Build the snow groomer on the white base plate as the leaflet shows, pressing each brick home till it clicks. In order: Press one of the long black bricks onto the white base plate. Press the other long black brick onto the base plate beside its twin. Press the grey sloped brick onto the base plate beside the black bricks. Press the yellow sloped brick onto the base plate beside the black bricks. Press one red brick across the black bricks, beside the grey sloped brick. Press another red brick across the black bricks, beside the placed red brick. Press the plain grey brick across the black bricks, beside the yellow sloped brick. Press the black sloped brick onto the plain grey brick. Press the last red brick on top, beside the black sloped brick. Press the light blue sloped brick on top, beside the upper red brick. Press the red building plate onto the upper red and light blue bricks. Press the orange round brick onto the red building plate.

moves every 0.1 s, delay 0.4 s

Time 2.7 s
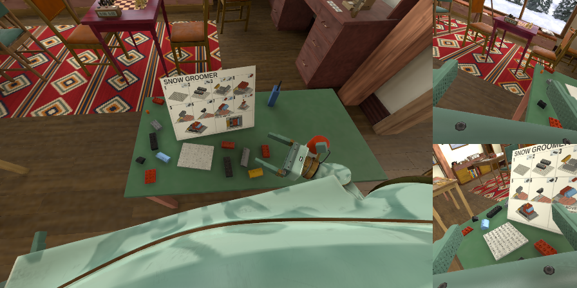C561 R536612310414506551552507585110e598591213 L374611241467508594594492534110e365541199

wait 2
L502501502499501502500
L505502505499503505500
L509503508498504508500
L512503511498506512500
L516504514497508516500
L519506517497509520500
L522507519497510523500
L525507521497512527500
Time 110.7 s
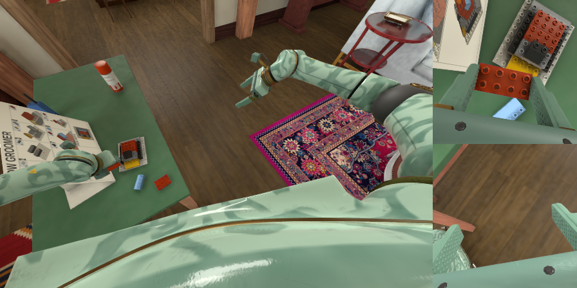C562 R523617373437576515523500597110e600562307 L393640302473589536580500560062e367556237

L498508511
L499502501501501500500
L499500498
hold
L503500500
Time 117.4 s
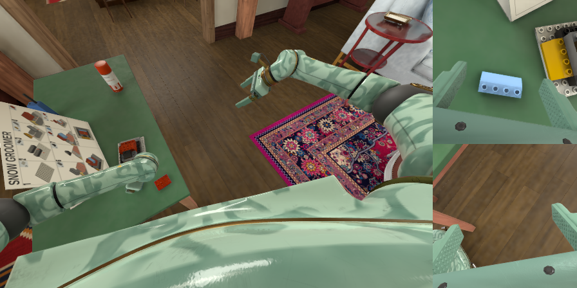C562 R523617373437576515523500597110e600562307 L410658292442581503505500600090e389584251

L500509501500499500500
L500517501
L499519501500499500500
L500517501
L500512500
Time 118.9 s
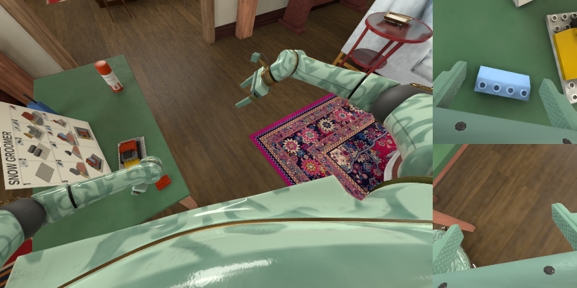C562 R523617373437576515523500597110e600562307 L409668292442581502503500600090e393588252

L500486501500503500490
L498473503500507500500
L496468507500512500500
L494470513500516500500
L491474519500519500500
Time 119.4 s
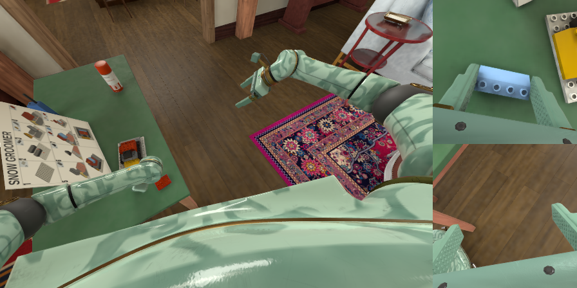C562 R523617373437576515523500597110e600562307 L410667292442581502503500600062e393588252

L489476524500520501500
L488479526500519501500
L488482527500519500500
L487486529501519500500
L487489529501519500500
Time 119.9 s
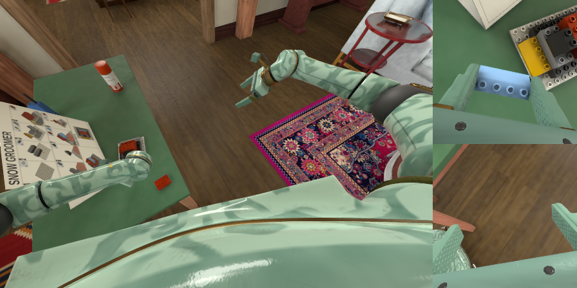C562 R523617373437576515523500597110e600562307 L407652299445582517530500595062e385580250

L486491530500520500500
L486493530500519500500
L486495531500519500500
L487498530500520500500
L487502530500520500500
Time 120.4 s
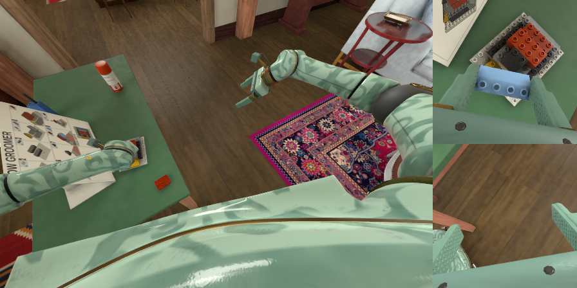C562 R523617373437576515523500597110e600562307 L400645314454582535561500580062e378571250

L487506529500519499500
L489512527500519499500
L491516522500518500500
L495512512500512500500
L499505504
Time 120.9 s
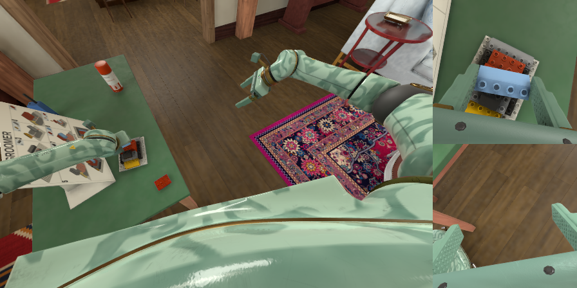C562 R523617373437576515523500597110e600562307 L393644328468582547583500556062e375564251

hold
hold
hold
hold
L500503499
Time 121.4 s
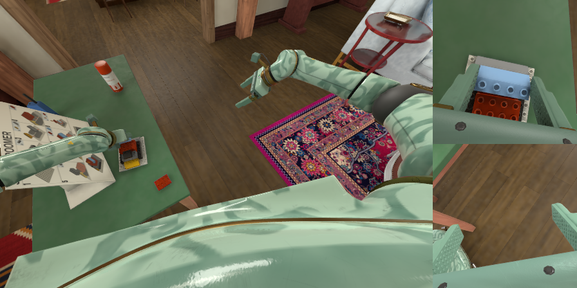C562 R523617373437576515523500597110e600562307 L389649338481582554594499535062e376564254

L500506499501499501500
L500509499
L500510499
L501510498
L501509498
L501508498
L500506499
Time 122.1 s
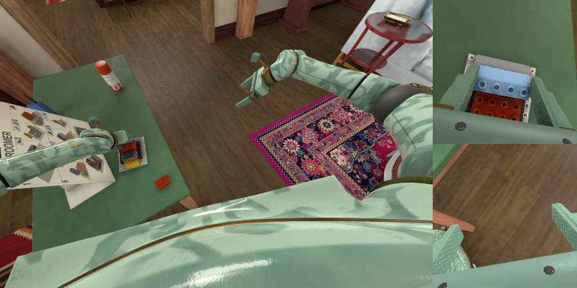C562 R523617373437576515523500597110e600562307 L389652338480582554593500536062e377566254

L500503500
hold
hold
L500504500499500500500
L499508500
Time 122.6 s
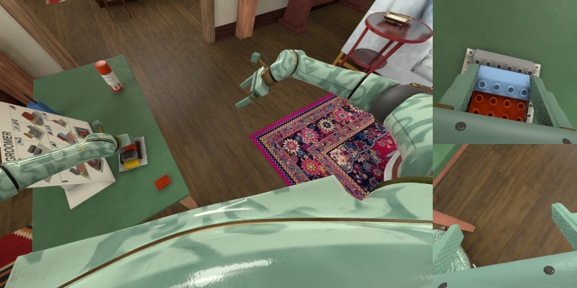C562 R523617373437576515523500597110e600562307 L390656337480582554593500536062e379568255

L499512500
L499516500498500500500
L499517500496500500500
L499517500495500500500
L499518499498500499500
L499517499499500498500
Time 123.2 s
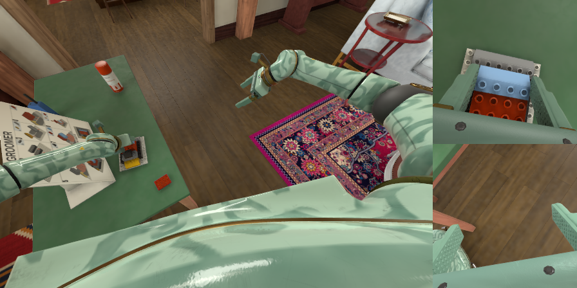C561 R523617373437576515523500597110e599562308 L389657338479581554593500536062e379569256

L499515498499500500500
L499512498498500500500
L500507498499500501500
L500502498
L500500498
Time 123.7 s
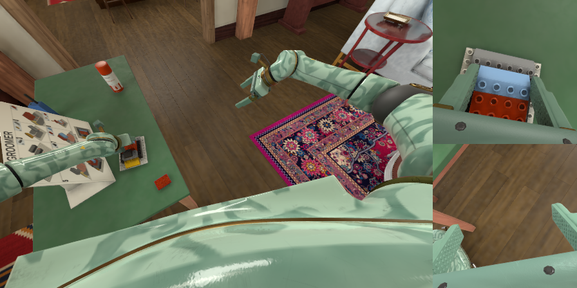C561 R522617373437576515523500597110e599563308 L389657339480582554593499536062e379569257

Le500497503
hold
hold
L500501499500500500528
hold
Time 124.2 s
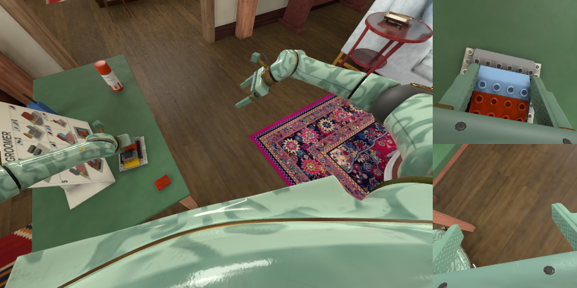C562 R523617373437576515523500597110e600562307 L390657337480582554593499536062e379569255

hold
L500499500
L500497500
L501486499
L505475495500499500500
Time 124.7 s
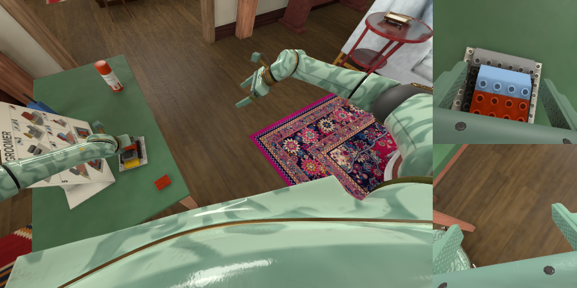C562 R523617373437576515523500597110e600562307 L390657337480582554593499536090e379568255

L517477483500497500500
L531487470500495500500
L538496463500493500500
L539500462501493500500
L540503462501493500500
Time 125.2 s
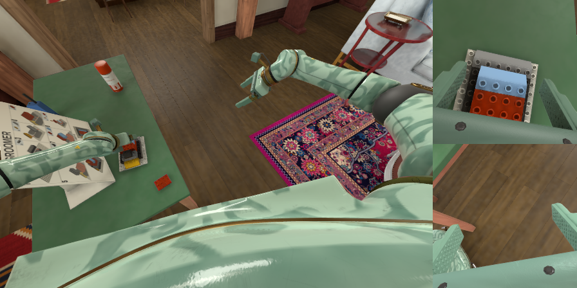C562 R523617373437576515523500597110e600562307 L390652336480582554593499536090e377566254

L540504462500493500500
L540506461500494500500e513521499
L540508461500494500500
L539510462500493500500
L538512464500493500500
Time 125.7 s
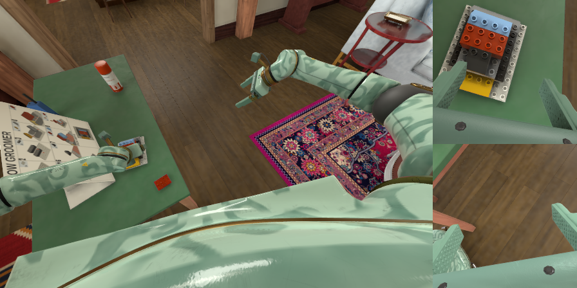C562 R523617373437576515523500597110e600562307 L407649321474581552589499545090e377570248

L531516470500495500500
L524518477500496500500
L513512487
hold
hold
